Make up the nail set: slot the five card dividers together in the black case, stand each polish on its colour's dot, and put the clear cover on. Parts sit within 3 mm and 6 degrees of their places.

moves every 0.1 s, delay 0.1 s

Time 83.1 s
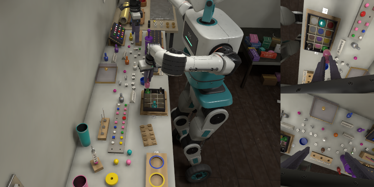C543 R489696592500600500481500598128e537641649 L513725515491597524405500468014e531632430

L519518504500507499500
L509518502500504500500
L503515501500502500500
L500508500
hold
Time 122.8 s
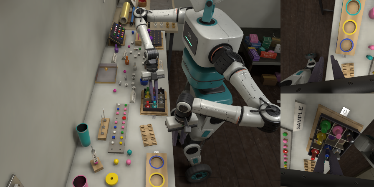C543 R520745495510591459597500524014e498661593 L544730409500600500403500476025e616661389

hold
hold
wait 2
R500489500
R500478503
R498475518503500500500
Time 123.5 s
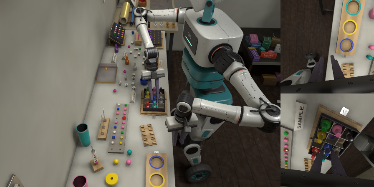C543 R520741495510591459597500524025e498661593 L544730409500600500403500476025e616661389

R496479534506500501500
R495488546506501501500
R495497553507501501505e513487539
R494501556507500501500e516487539
R494501556508500501500e519491540 Le500498500
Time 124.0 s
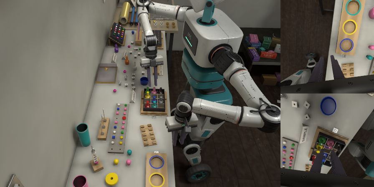C543 R517734517507595468597500522028e502652608 L544730409500600500403500476025e616662389

R494501556508501502500e522495540
R495502556508501502500e525496539
R495501556508501501500e528496538
R494501556508501501500e530498535
R494501556508500501500e533500534
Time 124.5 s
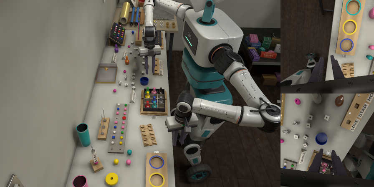C543 R513735551503598482598500521030e518649635 L544730409500600500403500476025e616661389

R494501556508500501500e535502531
R494500556508501501500e537503529
R494500555508501501500
R495503549507501501500
R495505542506500501500
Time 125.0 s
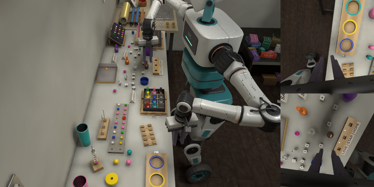C543 R510735578501600493598500520030e535651649 L544730409500600500403500476025e616661389

R496508530505500501500
R498511517504500501500
R499508508503500500500
hold
hold
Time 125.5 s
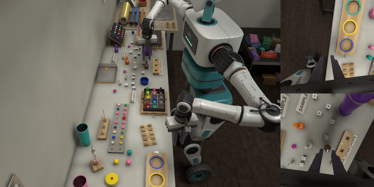C543 R508739589500600500598500520030e543654653 L544730409500600500403500476025e616661389

hold
R500506500
R500512500
R500515500
R500514499
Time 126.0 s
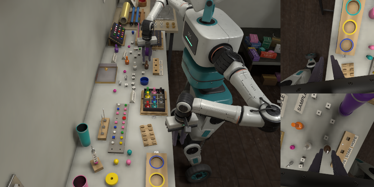C543 R508742589500600500598500520030e542654653 L544730409500600500403500476025e616661389

R500512499
R501509500
R500505500
hold
hold
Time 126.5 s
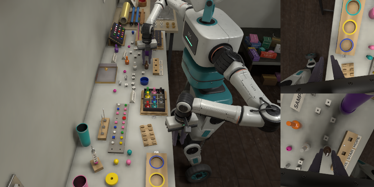C543 R508747589500600500598500520030e540655652 L544730409500600500403500476025e616661389

R500500500500500500470
hold
hold
hold
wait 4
R500491500
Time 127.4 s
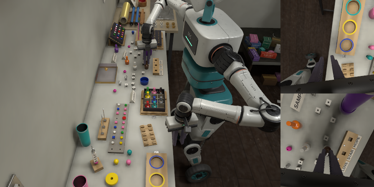C543 R508747589500600500598500520014e540655652 L544730409500600500403500476025e616661389

R500481500
R501471497
R502464491
R505463478e486486493
R508466465500499500500e472480485
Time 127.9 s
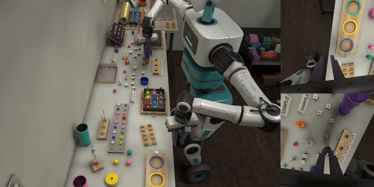C543 R510731584500600500598500519014e540651652 L544730409500600500403500476025e616661389

R510476456e460477474
R512486449
R513494447
R513499446499499499500
R513500445
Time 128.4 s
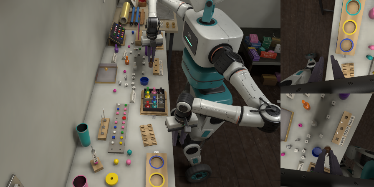C543 R516724560500600501598500521014e520642636 L544730409500600500403500476025e616661389

R513500445499499500500e463491441
R512500445e470491439
R512501445499499500500e477493438
R512500445
R512500446
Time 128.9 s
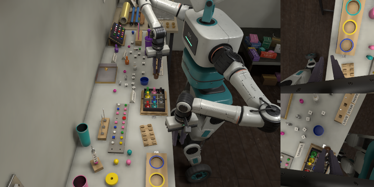C543 R524724531500600501597500523014e502636602 L544730409500600500403500476025e616661389

R511502449
R510505455499499500500
R507512466
R504519478
R502519489
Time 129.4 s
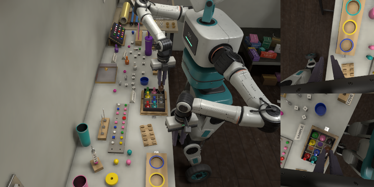C543 R530728507500600501597500523014e500639574 L544730409500600500403500476025e616661389

R500516496
R500509500
hold
hold
hold
R499505500
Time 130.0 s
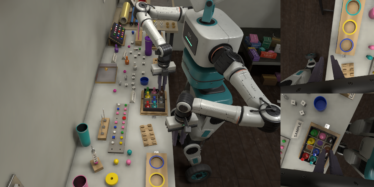C543 R530733506500600500597500523014e499643570 L544730409500600500403500476025e616661389

R499510500
R500514500499499500500
R500516500
R500516500
R500515500
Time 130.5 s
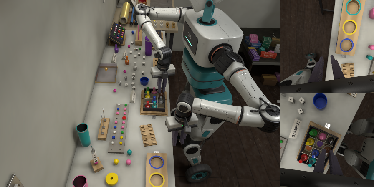C543 R530740506500600500597500524014e499647569 L544730409500600500403500476025e616661389

R500513500
R500510500500500500511
R500505500e501499496
Re501497497
hold
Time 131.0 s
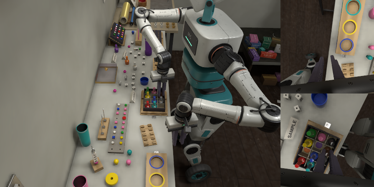C543 R530745506500600500597500524014e499649568 L544730409500600500403500476025e616661389

hold
hold
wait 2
R500489500
R498479503500501500500
R491476515500502500500
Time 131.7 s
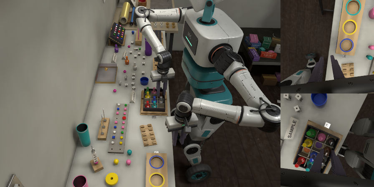C543 R530743506500600500597500524025e499648568 L544730409500600500403500476025e616661389

R484480528500503500500
R479488539500504500500
R475496544501504500505
R474500546501504500500
R474501546501504500500
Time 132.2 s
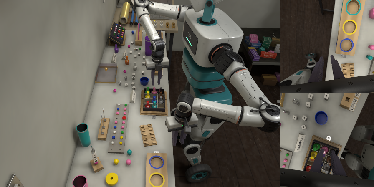C543 R519735524500600500598500518025e499642595 L544730409500600500403500476025e617661389

R474500546500504500500e515499551
R475500546500504500500e519498549
R474500546501504500500e521500545
R474500546501504500500e523502541
R474500546501504500500e524503538
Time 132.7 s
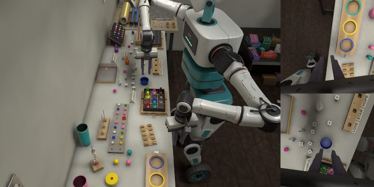C543 R506735547500600499599500511030e507642618 L544730409500600500403500476025e617661389

R474500546501504500500e525504535
R474501546501504500500e525505531
R474501546501504500500e523505525
R474500546501504501500
R474499545501504501500
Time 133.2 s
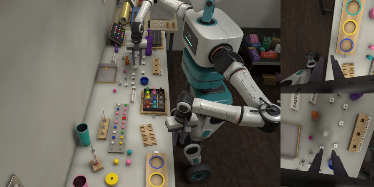C543 R489735574501600500600499502030e523645640 L544730409500600500403500476025e617661389

R474500545500504500500
R475501544500504500500
R478502540501504500500
R481504533501503501500
R487508523501502501500
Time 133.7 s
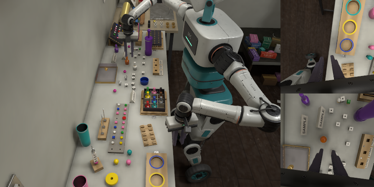C543 R477735596501600499600499496030e530648645 L544730409500600500403500476025e616661389

R492511513
R496507506501501500500
R499502501
hold
hold
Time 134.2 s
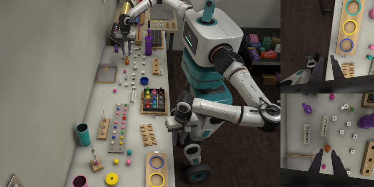C543 R473739603500600500600500493030e530650646 L544730409500600500403500476025e616661389

R500506500e499498499
R500512500e497500498
R499514500e497501498
R500515500
R500513500
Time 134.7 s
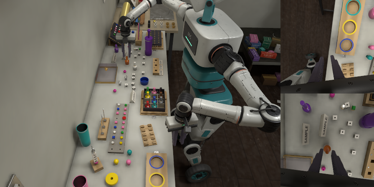C543 R472743602500600500600500493030e529650645 L544730409500600500403500476025e616661389

R500509499
hold
R500501500
R500500500499500500470
hold
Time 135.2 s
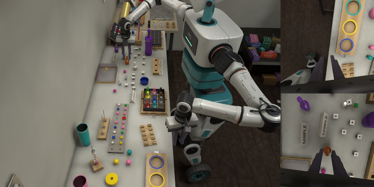C543 R472747602500600500600500493030e528651644 L544730409500600500403500476025e616661389

hold
hold
hold
hold
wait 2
R500492500
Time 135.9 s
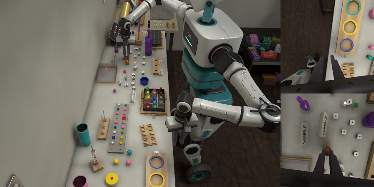C543 R473747602500600500600500493014e528651644 L544730409500600500403500476025e616661389

R500481500
R501470497
R503463491
R507462478
R512466465500499500500
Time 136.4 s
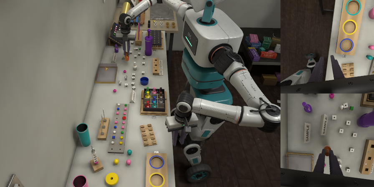C543 R473733599500600499600500493014e530647645 L544730409500600500403500476025e616661389

R515476455e486484487
R516487449e479485481
R517494447500499499500
R518499447
R518500447
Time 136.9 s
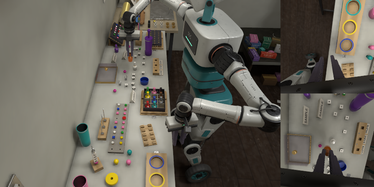C543 R483724573500600501600500495014e519640635 L544730409500600500403500476025e616661389

R517500446e474491466
R517500446499499500500e475490462
R517500447e477492460
R518500447
R517500447
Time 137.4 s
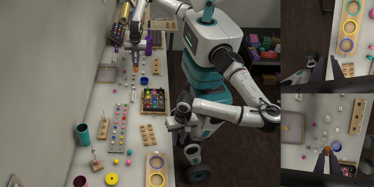C543 R493724544500600500600500496014e506636612 L544730409500600500403500476025e616661389

R517500447499499500500
R517499447
R517499447e491497448
R517500447
R516502450499499501500
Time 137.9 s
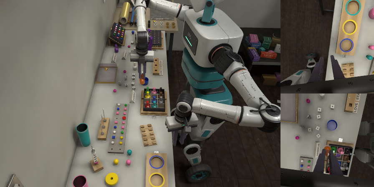C543 R502724518501600500600499497014e500635590 L544730409500600500403500476025e616661389

R514505456
R510512466
R507518477
R503519489
R501515497500499500500
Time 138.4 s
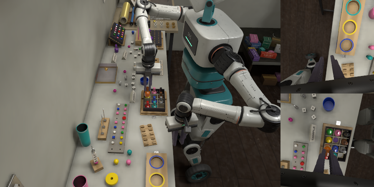C543 R510730496500600500600500497014e500640567 L544730409500600500403500476025e616661389

R500509500
hold
hold
hold
R500504501
R500510500
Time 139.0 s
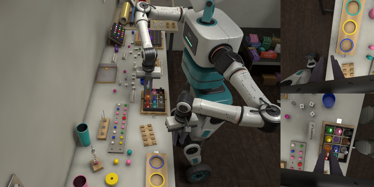C543 R510733496500600500600500498014e500642567 L544730409500600500403500476025e616661389

R500514500
R500516500
R500516500
R500515500
R500513500
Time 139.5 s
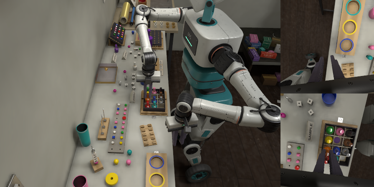C543 R510741496500600500600500498014e500646565 L544730409500600500403500476025e616661389

R500510500500500500511
R500505500
hold
hold
hold
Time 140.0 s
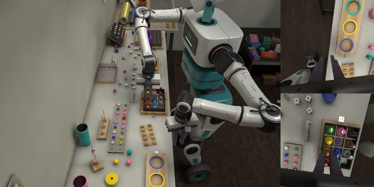C543 R510745496500600500600500498023e500648565 L544730409500600500403500476025e616661389

hold
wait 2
R500489500
R499478503e501483505
R496476517e499480521
R493481534500501500500
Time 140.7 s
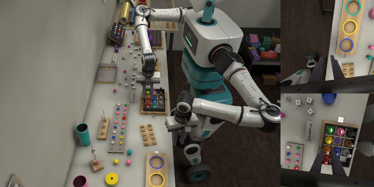C543 R510740496500600500600500498025e500645566 L544730409500600500403500476025e616661389

R490489546
R488496551500501500505
R488500553
R488501553
R488501552501501499500e511497547
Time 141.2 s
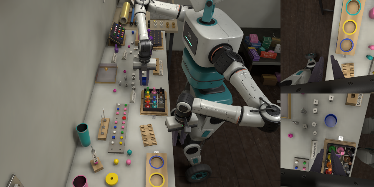C543 R504735520500600499600500497025e499640591 L544730409500600500403500476025e616661389

R489500552
R489500553501501500500
R488500553
R488500552501501500500
R488500552e527502540
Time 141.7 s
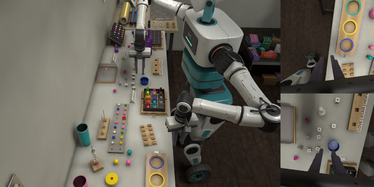C543 R497735549500600499600500495030e508640619 L544730409500600500403500476025e617661389

R488500553501501500500e530502538
R488500551e530509535
R490502545e527514529
R492505539501501500500e522515521
R494508527
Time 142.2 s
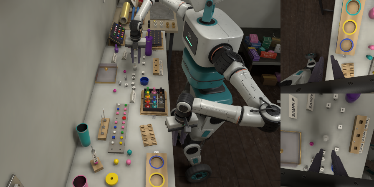C543 R490735577500600499600500494030e524644640 L544730409500600500403500476025e617661389

R496510516
R498508507
hold
hold
hold
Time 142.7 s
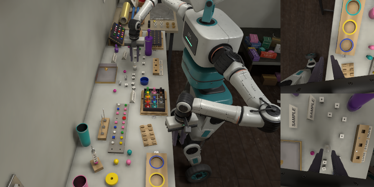C543 R488739585500600500600500493030e528648644 L544730409500600500403500476025e616661389

R500505499
R500511500
R500515500
R499515500
R500512500
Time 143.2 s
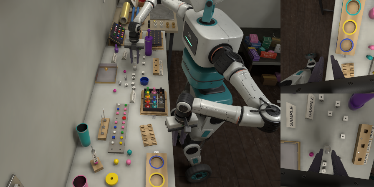C543 R487745585500600500600500493030e526649643 L544730409500600500403500476025e616661389

R500509500
R500505500
hold
R500500500
R500500500500500500470
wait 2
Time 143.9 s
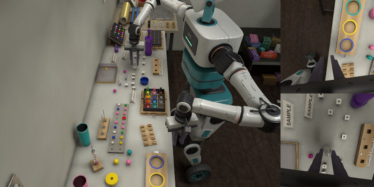C543 R488747585500600500600500493030e526650643 L544730409500600500403500476025e616661389

hold
hold
hold
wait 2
R500491500
R500482500
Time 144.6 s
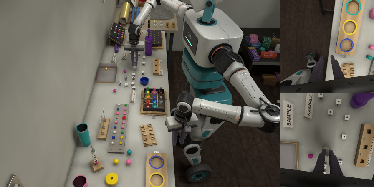C543 R487746585500600500600500493014e526650643 L544730409500600500403500476025e616661389

R501472497500498500500
R503465492500496500500
R508463481500494500500e497484495
R513466468500493499500
R517475458501493499500
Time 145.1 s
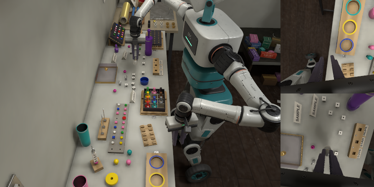C543 R491728577500600500600500502014e526643641 L544730409500600500403500476025e616661389

R519485453500493500500
R519493451499493500500
R520498449499493499500e471488463
R520500448499492500500e471489456
R520500449500492500500e473492454
